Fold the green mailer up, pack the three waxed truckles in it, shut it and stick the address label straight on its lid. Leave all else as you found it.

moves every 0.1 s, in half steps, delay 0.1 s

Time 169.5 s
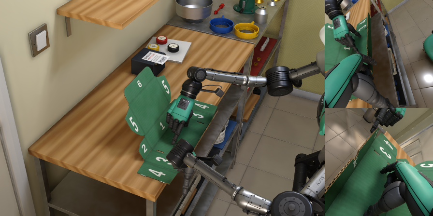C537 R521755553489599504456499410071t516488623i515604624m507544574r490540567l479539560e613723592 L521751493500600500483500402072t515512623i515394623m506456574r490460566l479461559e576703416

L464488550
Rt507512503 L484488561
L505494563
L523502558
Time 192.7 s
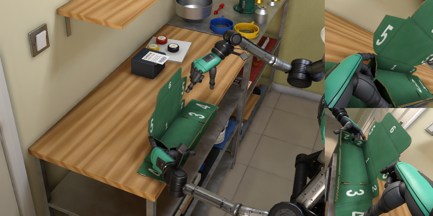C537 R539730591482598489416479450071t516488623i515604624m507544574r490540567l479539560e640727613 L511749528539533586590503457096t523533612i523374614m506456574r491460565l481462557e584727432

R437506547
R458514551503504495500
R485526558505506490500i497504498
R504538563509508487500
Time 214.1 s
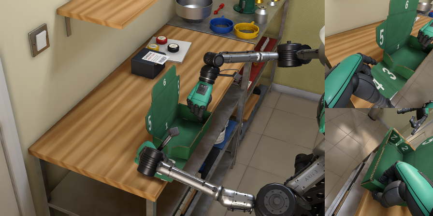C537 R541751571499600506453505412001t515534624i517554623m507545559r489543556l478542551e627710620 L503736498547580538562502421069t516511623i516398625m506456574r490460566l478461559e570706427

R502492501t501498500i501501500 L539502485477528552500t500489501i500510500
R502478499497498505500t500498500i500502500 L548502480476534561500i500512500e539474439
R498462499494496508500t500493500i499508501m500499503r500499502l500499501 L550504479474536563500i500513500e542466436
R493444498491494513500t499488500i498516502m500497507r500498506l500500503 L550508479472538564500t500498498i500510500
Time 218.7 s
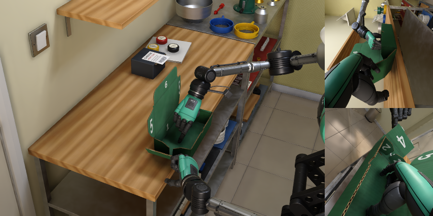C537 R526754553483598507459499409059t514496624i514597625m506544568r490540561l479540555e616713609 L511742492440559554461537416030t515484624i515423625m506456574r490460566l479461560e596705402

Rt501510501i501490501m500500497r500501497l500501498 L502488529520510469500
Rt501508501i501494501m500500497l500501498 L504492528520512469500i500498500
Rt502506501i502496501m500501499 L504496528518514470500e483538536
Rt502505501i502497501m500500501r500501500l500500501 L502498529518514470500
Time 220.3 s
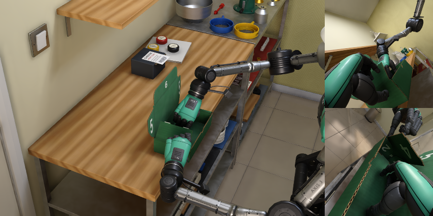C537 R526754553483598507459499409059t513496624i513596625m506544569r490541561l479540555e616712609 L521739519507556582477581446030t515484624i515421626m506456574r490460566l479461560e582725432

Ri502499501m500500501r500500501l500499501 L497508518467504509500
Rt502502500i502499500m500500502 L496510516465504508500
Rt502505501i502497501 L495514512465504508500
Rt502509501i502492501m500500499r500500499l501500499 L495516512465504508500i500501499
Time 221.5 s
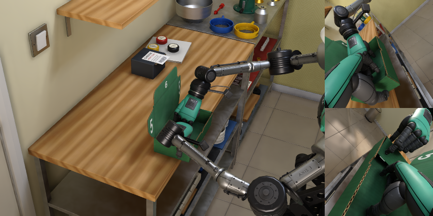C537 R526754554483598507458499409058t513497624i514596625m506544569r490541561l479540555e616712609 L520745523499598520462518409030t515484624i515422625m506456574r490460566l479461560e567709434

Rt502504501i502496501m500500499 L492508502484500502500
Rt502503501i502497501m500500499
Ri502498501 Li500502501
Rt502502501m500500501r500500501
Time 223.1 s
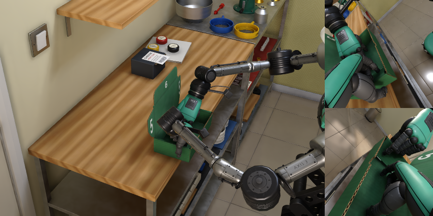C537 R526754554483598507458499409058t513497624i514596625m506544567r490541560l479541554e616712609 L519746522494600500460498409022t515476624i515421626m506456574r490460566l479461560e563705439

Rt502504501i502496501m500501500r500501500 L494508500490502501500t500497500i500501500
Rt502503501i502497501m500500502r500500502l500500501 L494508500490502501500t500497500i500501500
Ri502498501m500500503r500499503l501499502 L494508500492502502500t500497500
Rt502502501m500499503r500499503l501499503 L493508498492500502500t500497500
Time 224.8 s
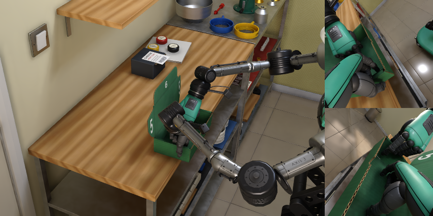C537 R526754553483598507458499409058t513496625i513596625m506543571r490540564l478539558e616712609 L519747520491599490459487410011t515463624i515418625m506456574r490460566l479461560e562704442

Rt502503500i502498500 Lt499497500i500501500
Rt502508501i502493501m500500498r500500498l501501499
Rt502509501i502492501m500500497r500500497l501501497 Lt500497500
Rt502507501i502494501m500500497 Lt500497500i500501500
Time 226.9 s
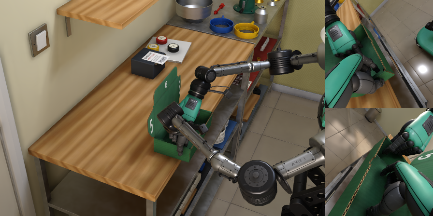C537 R526754554483598507458499409059t513496624i513596625m506543572r490540564l479539558e616712609 L518748520492599491458488410000t516455624i515424625m506456568r490459560l479460555e562704442

L491504496531500485500t502478490i502521495
Rt502501500i502500500 L491504496535500484500t502478489i503522494m500499499r500500499l500500499
Rl500500501 L493502496537500483500t501477489i502523494m500499499
L493502496535498484500t502477488i503524493r500499499
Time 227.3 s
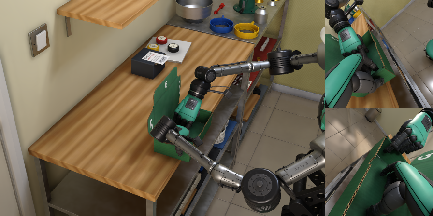C537 R526754553483598507458499409059t513496624i514596625m506543572r490540564l479539557e616712609 L518748520502599512458512410000t516453623i516426625m506456567r490458560l478459554e565708439

L493500498535498484500e512516497
Rm500500501 L493500498533500484500t502476487i503526492m500500499r499500499l501500499
Ri501500501r500500501 L493500498528500488500t502475486i503526492
L494498500518500491500t502474486i503527492m500500498r500500499l500499499
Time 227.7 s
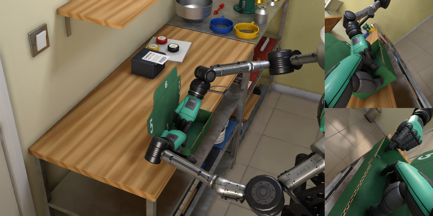C537 R526754554483598507458499409059t514496624i514596625m506543572r490540564l478539558e616712609 L518748519513592537461539416000t516453623i516427625m506455566r490458559l478459553e567712439

L494496502509500495500t502473485i503529491
hold
Lt503471483i504530489r500499499
L497496503t504473485i505528491l500500499
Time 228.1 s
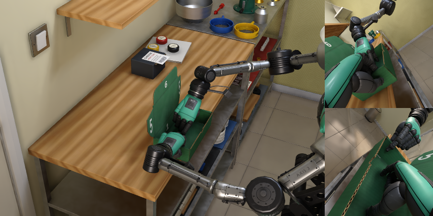C537 R526754554483598507458499409059t514496624i513596626m506543573r490540565l478539558e616712609 L517748519516588544463547420000t515453623i514427625m506455564r490458558l478459552e568714439

L497496505494500502500t502487494i502513497
L499496504487500506500t499500500i499500500r500501501l500500501
L500496506479500508500t499501500i498499500r500501501l500500501
L500500506474500512500t499501500i499498500
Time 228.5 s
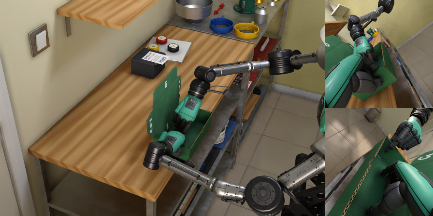C537 R526754554483598507458499409059t514496624i513596626m506543573r490540565l478539558e616712609 L517748519514591539461542418000t516455624i515427625m506455564r490457557l478459552e568713439

L500504506472500512500t500500499i500499500
L500506506472500512500t500500499i500498500
L498504507472500512500t500500499
L498504507472500512500t500499499
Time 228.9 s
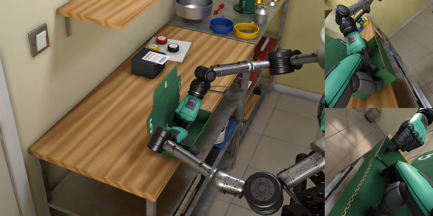C537 R526754554483598507458499409058t513496624i513596625m506543573r490540565l478539558e616712609 L518747520505598521459521412004t515458624i514422626m506455564r490458558l478459552e566709439

L498506507472500512500t500499499
L498506507472500512500i500502499
L500506506474500512500
L500504506476500509500t500502500i501501500m500501503r500501502l501501502e487482512
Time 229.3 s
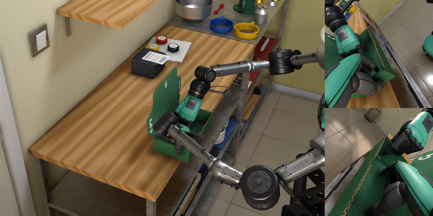C537 R526754554483598507458499409058t513496624i513596625m506543573r490540565l478539558e616712609 L518748520496600501458499409005t515458623i514421625m506455564r490458558l478459552e563705441

L497504505483500507500t500501500i501504500m500501510r500502508l501502507
Lt501496499i502508500m500501506r500501505l501502504
Li501509500m500500501r500499500l501500500
Lt501497499i501506500r500500497
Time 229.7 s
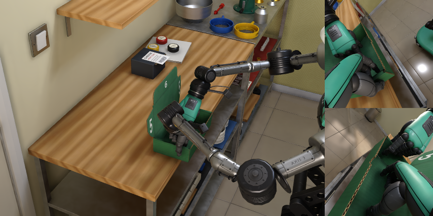C537 R526754554483598507458499409058t513496624i513596625m506543573r490540565l478539558e616712609 L518748521490599489458486410005t515460623i515423625m506457571r490460564l479461558e561703442

Lt501495498i501507499m500500497r500500497
Lt501496499i501506499m500500497r500500497l500500498
Lt501493498i501509499l500499498
Lt501492497i501510498r500499499l500500499
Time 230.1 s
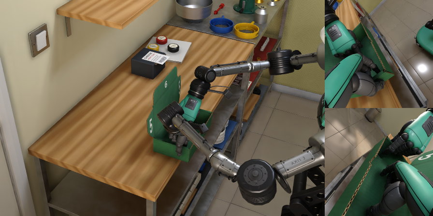C537 R526754554483598507458499409058t513496624i513596625m506543573r490540565l478539558e616712609 L518748521490599489458486410002t515458623i515425625m506457568r490459560l479460555e561703442

Lt501490496i501511498m500500501r500500501l500500501
Lt501489496i501512498
Lt501488496i501513498
Li501514497
Lt502486495i502516497
Lt502485494i502517497
Lt502484493i502518496
Lt502482492i502520495m500499499r499499499l500500499
hold
Lt502480491i503522494
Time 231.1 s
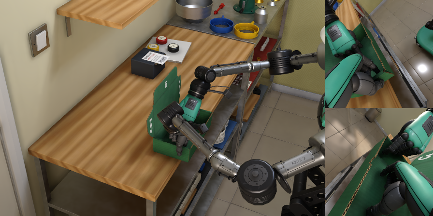C537 R526754554483598507458499409058t513496624i513596625m506543573r490540565l478539558e616712609 L518748521491599489458486410001t515457623i514426625m506456567r490459560l478460554e561703442

Lt503479490i504523494m500500499
hold
Lt503477489i503524493r500500499
Lt503476489i503526493m500500499l501499499
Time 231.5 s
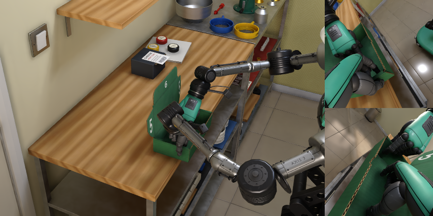C537 R526754554483598507458499409058t513496624i513596625m506543573r490540565l478539558e616712609 L518748521490599489458486410001t515457623i515427625m506456566r490458559l478460554e561703442

hold
Lt504474487i505527492r500499499
hold
Lt504473485i504527491m500500499l500500499
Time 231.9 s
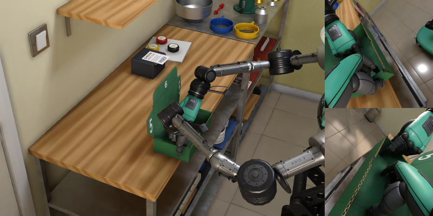C537 R526754554483598507458499409058t513496624i513596625m506543573r490540565l478539558e616712609 L518748520490599489458486410000t515456623i516430625m506456565r490458558l479459553e561703442

Lt503471484i502527490r500500499
L499502502503500497500t503470484i502523491m500500499
L496502501512500492500t504469483i503524491r500500499
L494502500522500490500t505468482i504524490m500500499
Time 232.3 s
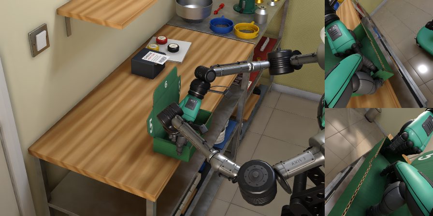C537 R526754554483598507458499409058t513496624i513596626m506543573r490540565l478539558e616712609 L518748520492599491458488410000t515454623i515435624m506455564r490458557l478459552e562703442

L493502498529500485500t506468481i505526489r500499499
L493502496533500484500
L493502496535500484500
L493500496537500483500
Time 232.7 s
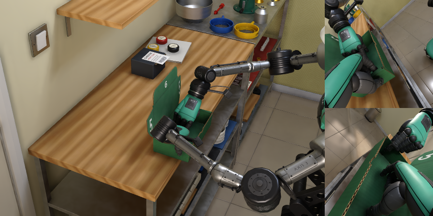C537 R526754554483598507458499409058t513496624i513596626m506543573r490540565l478539558e616712609 L518748520501599512458512410000t515453623i515435624m506455564r490457557l478459552e564707439

L495500495536500481500
L495498497534500482500
L495496497529500485500i505528488m500500498r500500499l500499499
L496496499524500489500t506471482i505529487
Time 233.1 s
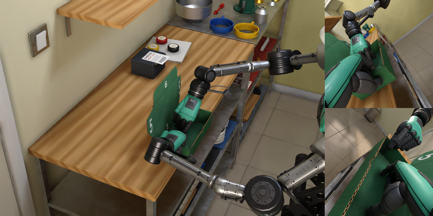C537 R526754554483598507458499409059t514496624i513596626m506543573r490540565l478539558e616712609 L517749519513592536461539416000t515452622i515434625m506455564r490457557l478459552e567712439

L496494501515500494500
hold
hold
L497494503492500502500t505473485i505526489
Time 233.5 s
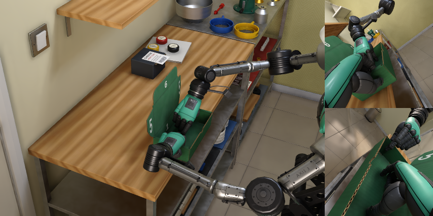C537 R526754554483598507458499409059t514496624i513596626m506543573r490540565l478539558e616712609 L517749519516589543462545419000t515452622i515434625m506455562r490457556l478458551e568714439

L497494505481500507500t505477488i504521492e491480490
L500496506474500512500t504481491i503518494
L502498506468500513500t502483492i501516494
L502500508465500516500t502484493i501514495
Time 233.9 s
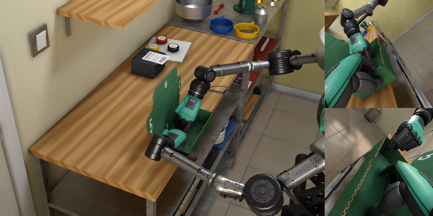C537 R526754554483598507458499409059t514496624i513596626m506543573r490540565l478539558e616712609 L517748520509596528460529413000t516453623i516434625m506455562r490457556l478458551e566711438

L500504508463500517500t502485493i501512496
L500506506465500514500t502486494i501510497
L499510504470500513500
L499518504481500507500t503485493
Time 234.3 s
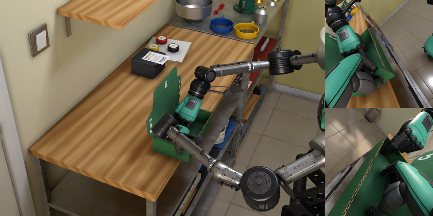C537 R526754554483598507458499409058t513496624i513596625m506543573r490540565l478539558e616712609 L518748520497600503458501409000t515453623i515434624m506455562r490457556l478458551e563706439

L499526502i502509498
L498532501496500499500t502487495i501509498
L498540501i501508498
L498546499i501510497
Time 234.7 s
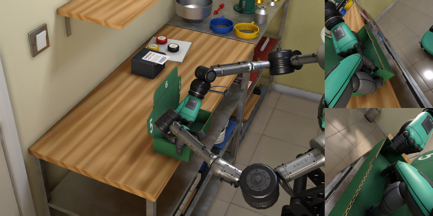C537 R526754554483598507458499409058t513496624i512596625m506543573r490540565l478539558e616712609 L518748520494600498458496409000t516454623i516435624m506454561r490457556l478458551e563705441

L497550497t501486494
L497550497
Li501507498
L496548495
hold
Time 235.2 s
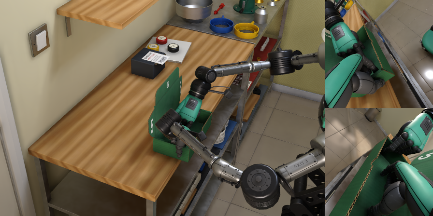C537 R526754554482598508458500409058t512497624i512597625m506543573r490540565l478539558e616712609 L518749521493600499458496409000t516457624i516438623m507455559r490457556l478458551e563705441

hold
R498514509 L496526495t501492497i501503499m500500502
R499496511 L496508495t499500500i500501500m500500501
R497482511501500502500 L496506495t500501500i500499500
R496472509506500513500 L496504495499500498500t500502500i500499500
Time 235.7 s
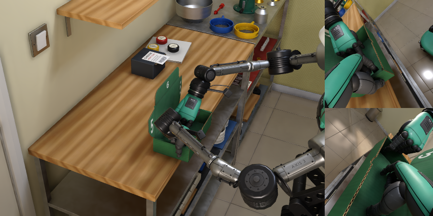C537 R526754555484598508458501409058t515498624i514598625m506543573r490540565l478539558e616712609 L517749521494600497458495410000t515458624i516436623m506454560r490457556l478458551e563705441

R491478507512500528500t500499500i501500500m500500501r500500501l500500501 L497490497506500500500t500502500i500498500
R483492505518500541500i500501500 L493472498515498502500t500503500i500497500
R479500506522500548500m500500501 L487448499526498505500t500515500i499489501m500501505r500502504l501502502e507490475
R477500507522500548500 L484434502535498505500t500518500i499487502r500501504l501503504
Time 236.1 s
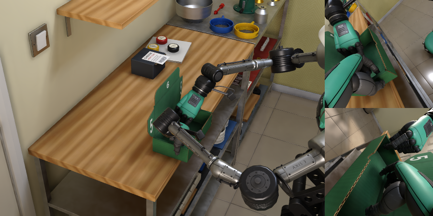C537 R522750557462591518458500409059t515497624i515597626m506543574r490540566l478539559e620712613 L516744521493600506458502409002t515461624i516433623m506455560r490457556l478458551e563705439

R475500507516500535500 L484438494532494501500i500491502m500502510r500502507l500502504
R472502510509500523500 L485452484522488496500t500508500i500497501m500499507r500500504l500501503
R463502517 L482462466509476489500i500501500m500500506r500500503
R456502521 L482472445501464481500i500503500m500500505r500500502l501500502
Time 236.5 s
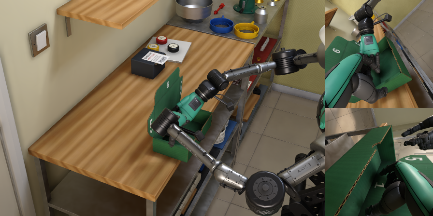C537 R515749560442577527458500409059t515496624i515598626m506543574r490540566l478539559e623714613 L512731519492597524465520409023t515478624i515422625m506456570r490459563l478461555e565704433

R452500522 L480476429497456474500i500504500r500500502
R452502522500502500500 L477476419494450471500i500504500r500500502l500500502
R456502521 L478476417491448469500r500500502l500500502e523468448
R467500516 L478474417492448471500r500501501
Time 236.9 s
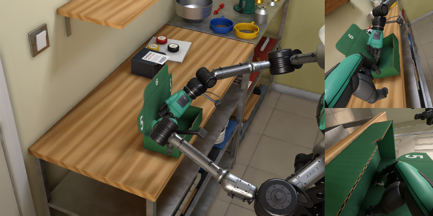C537 R505749564442577527457500410059t515496624i515598626m506543574r490540566l478539559e618712610 L508726503503598521502521402022t515479624i515427625m507457574r490459565l479461558e569700423

R499490502500502500500 L477474419492450473500r500501501l500500502
R530476489499504498500 L481478426492454473500
R546458487494508487500 L486484444494466479500
R547440491487514477500 L492488463496478487500
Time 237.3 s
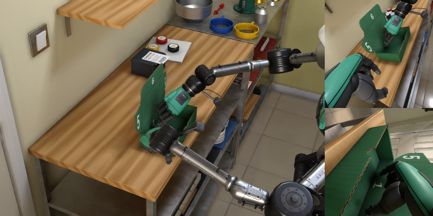C537 R507746564444578528455500411059t515496624i515598626m506543574r490540566l478539559e617711610 L504720487517597519540511409022t515479624i515427625m507457574r490460566l478461560e574694414

R542430501481522470500 L495494483498490494500
R536430510478528467500
R537444529480536473500e502472520 L500502500500500500500
R543460548482544480500
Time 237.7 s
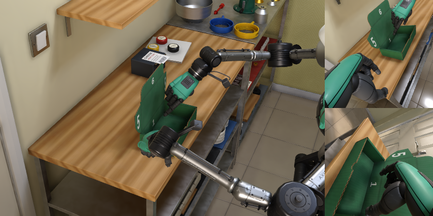C537 R516732565467591524440499420059t515496624i515598626m506543574r490540566l478539559e616707613 L503719483519596520546509412022t515479624i515427625m507457574r490460566l478461560e575692413

R552472564485552485500
R556476573486558487500
R557480569485560490500
R558484558486558494500
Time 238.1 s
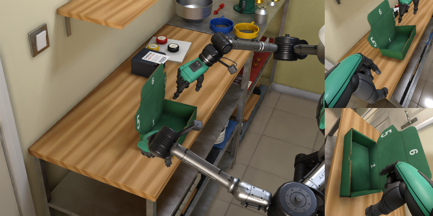C537 R528726579486597522413498450059t515496624i515598626m506543574r490540566l478539559e624704621 L503719483519596520546509412022t515479624i515427625m507457574r490460566l478461560e575692413

R568490533487558498500
R579496509486560502500
R589502491483562507500
R592504486484562509500
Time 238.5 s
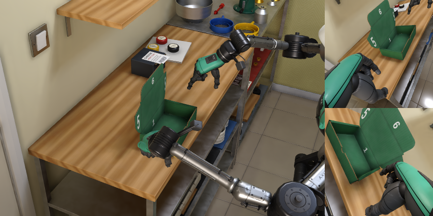C537 R544725584494599515400495493059t515496624i515598626m506543574r490540566l478539559e635705627 L503719483519596520546509412022t515479624i515427625m507457574r490460566l478461560e575692413

R590504487484560509500e538510510
R584504489486558508500e528508504
R564504490489544505500
R541502492492528502500
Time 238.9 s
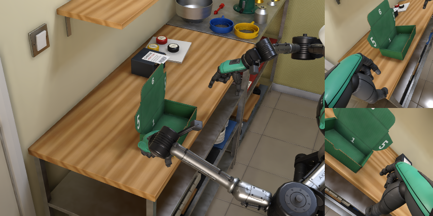C537 R563725581491599506407489536059t515496624i515598626m506543574r490540566l478539559e644707629 L503719483519596520546509412022t515479624i515427625m507457574r490460566l478461560e575692413

R522502496496514499500
hold
hold
R500500500502500499500
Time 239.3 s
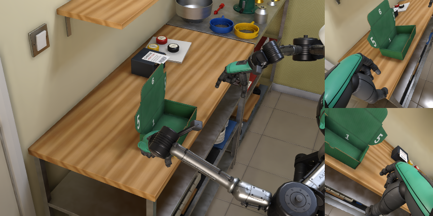C537 R567726580491599504411490545059t515496624i515598626m506543574r490540566l478539559e645709629 L503719483519596520546509412022t515479624i515427625m507457574r490460566l478461560e575692413

hold
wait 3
L502498499
L504496499
hold
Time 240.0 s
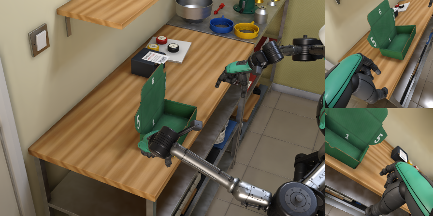C537 R567726580491599505411489545059t515496624i515598626m506543574r490540566l478539559e645709629 L503719483519596520546509412022t515479624i515427625m507457574r490460566l478461560e575692413

hold
hold
B501498501
B505490505
B511479512
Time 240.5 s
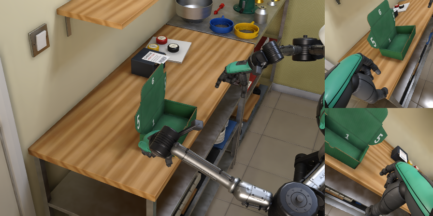C537 R566726580491599505411489545059t515496624i515598626m506543574r490540566l478539559e645709629 L504719483519596520546509412022t515479624i515427625m507457574r490460566l478461560e575692413

B518467520
B523457525
B527450529
B529447531
